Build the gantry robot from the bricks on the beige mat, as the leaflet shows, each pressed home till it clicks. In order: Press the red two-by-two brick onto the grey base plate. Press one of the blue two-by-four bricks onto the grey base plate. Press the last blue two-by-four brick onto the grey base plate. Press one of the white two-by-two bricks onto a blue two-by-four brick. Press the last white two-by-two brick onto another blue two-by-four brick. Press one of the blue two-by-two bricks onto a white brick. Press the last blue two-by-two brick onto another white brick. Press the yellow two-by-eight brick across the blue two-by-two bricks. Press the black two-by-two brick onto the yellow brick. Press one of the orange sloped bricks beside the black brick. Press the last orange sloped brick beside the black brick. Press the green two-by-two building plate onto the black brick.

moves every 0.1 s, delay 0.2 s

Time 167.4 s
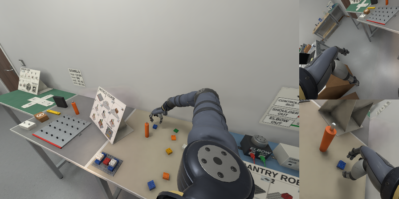C531 R515656418500600500408500539050t515514625i524579625m507580626r490540566l478539559e561564350 L375574225500600500582500443096t515512623i523394624m506394625r490460567l479461560e396559137 E444531

hold
hold
hold
R499504500
R497509500
R495517501
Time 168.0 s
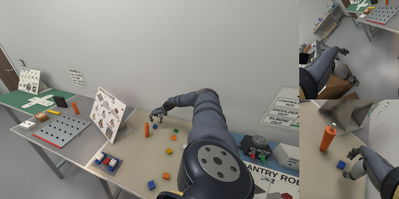C531 R515656418500600500408500539050t515514625i524579625m507580626r490540566l478539559e561564350 L375574225500600500582500443096t515512623i523394624m506394625r490460567l479461560e396559137 E444531

R495522501t500504500i500496500m500495500
R497523500t500509499m500495499r500500499
R499518500t500503500i500497500r500499500
R500512499t501511498i500494499m500494498r500500499l501500499
R500507499t500498500i500499500m500500501r500500501l501500500
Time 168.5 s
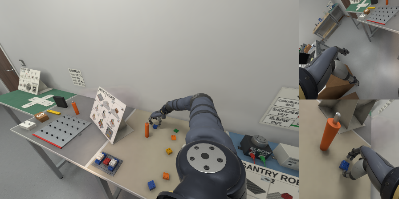C531 R513665418500600500408500539043t515518625i524576625m507576626r490540566l478539559e558571351 L375574225500600500582500443096t515512623i523394624m506394625r490460567l479461560e396559137 E444531

R500503500m500501501
Rl500500501
hold
Rt500504500i500496500m500495500
R500500500t500505500i500495500
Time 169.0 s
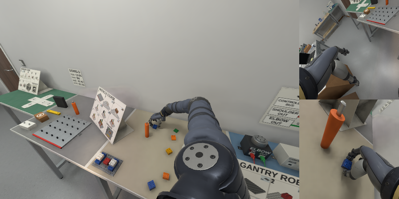C531 R513669418500600500408500539041t515519624i524574625m507574626r490540566l479539560e556575351 L375574225500600500582500443096t515512623i523394624m506394625r490460567l479461560e396559137 E444531

Rt500505500i500495500m500494500
Rt500504500i500495500m500494500
Rt500504500i500495500m500494500
Rt500499500i500495500m500499500
Rt500507498i500497499m500496498r500500499l500500499
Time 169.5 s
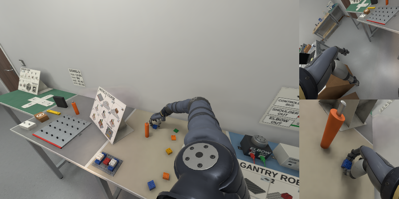C531 R513669418500600500408500539029t515524624i524568626m507568626r490540566l479539560e556575351 L375574225500600500582500443096t515512623i523394624m506394625r490460567l479461560e396559137 E444531

Rt502522494i499491497m499490495r500500497l500500498
Rt504536487i498485495m499484493l501500497
Rt504537485i498483494m499483492r500500497
Rt504537485i497482494m499482492r500500497l501501497
Rr500500497
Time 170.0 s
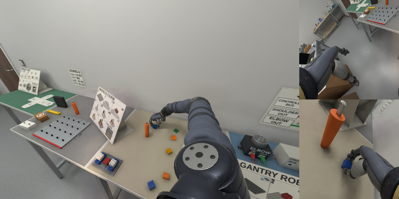C531 R513669418500600500408500539026t515525624i524566625m506566625r490540564l479539558e556575351 L375574225500600500582500443096t515512623i523394624m506394625r490460567l479461560e396559137 E444531

Rr500500497l500500498
Rr500500497l500500498
hold
R500499500r500501497l500501498
R500493500
R499486500500501500500
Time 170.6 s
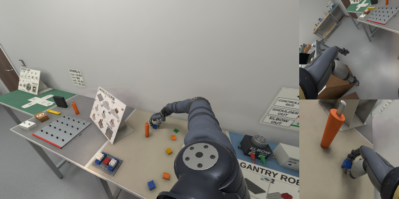C531 R513669418500600500408500539025t515526624i523567625m506566625r490540559l479540554e556575351 L375574225500600500582500443096t515512623i523394624m506394625r490460567l479461560e396559137 E444531

R496476500500505500500t503536485r500501499l500501498e516488495
R490468501500509500500
R482469503500514500500
R473476505500517500500r500501499
R467483506500519500500
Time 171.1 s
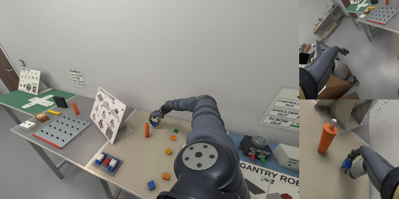C531 R511660418500600500411500545025t515526624i523566625m506566625r490542557l478541551e562571349 L374575225500600500582500443096t515512623i523394624m506394625r490460567l479461560e396559137 E444531

R464489505500519500500
R465493500500518500500
R467495495500518500500
R470496488500518500500
R473497482500517500500
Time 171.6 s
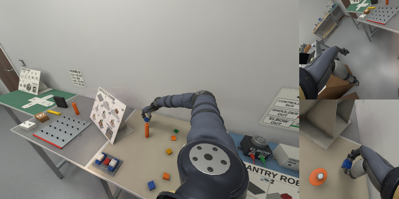C531 R494652420501600500429501571025t515526624i523566625m506566625r490542556l478542551e559567351 L375575225500600500582500443096t515512623i523394624m506394625r490460567l479461560e396559137 E444531

R476498477500517500500
R478498473500518500500e492497503
R480499469500520500500
R482499467500520500500
R484500466500519500500
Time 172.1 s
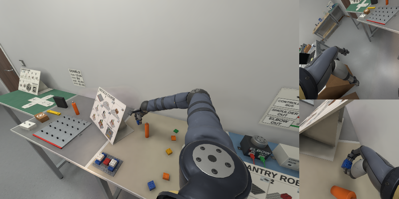C531 R480651410501600499455501589025t515526624i523566625m506566625r490542556l478542551e554566353 L375575225500600500582500443096t515512623i523394624m506394625r490460567l479461560e396559137 E444531

R485499465500519500500
R485500464500520500500
R484500465500520500500
R484501465499519500500e471502505
R485501465499519500500
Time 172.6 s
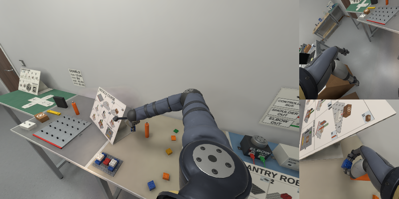C531 R471650392500600500490500599025t515526624i523566625m506566625r490542556l478542551e546567355 L375575225500600500582500443096t515512623i523394624m506394625r490460567l479461560e396559137 E444531

R485500465500519499500
R485500464499519499500
R484500463499518500500
R483500461499515500500
R481501457499510499500
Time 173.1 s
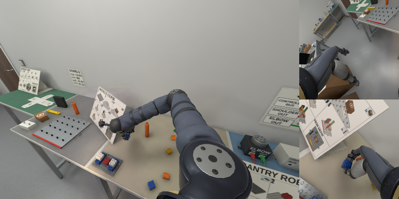C531 R463649373500600500525500597025t515526624i523566625m506566625r490542556l478542551e531569356 L375574225500600500582500443096t515512623i523394624m506394625r490460567l479461560e396559137 E444531

R479501454500505499500e464508494
R480500454e466506493
R482500457e471506493
R486500466t502536485i499481493m500482493r499501500e476507493
R490500478e484504495
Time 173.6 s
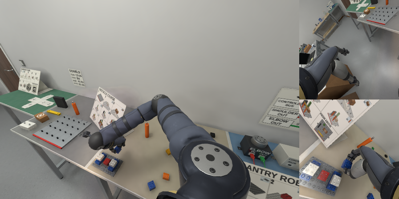C531 R453650350500600500540500592025t515526624i523566625m506566625r490542556l478542551e513574354 L374575225500600500582500443096t515512623i523394624m506394625r490460567l479461560e396559137 E444531

R495500488
hold
hold
Rt507536485i496483494m498480491
hold
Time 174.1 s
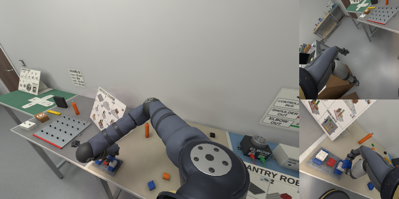C531 R449650339500600500540500592025t512526624i525565625m508567626r490543556l478542551e505576351 L375575225500600500582500443096t515512623i523394624m506394625r490460567l479461560e396559137 E444531

hold
hold
R500500500
hold
hold
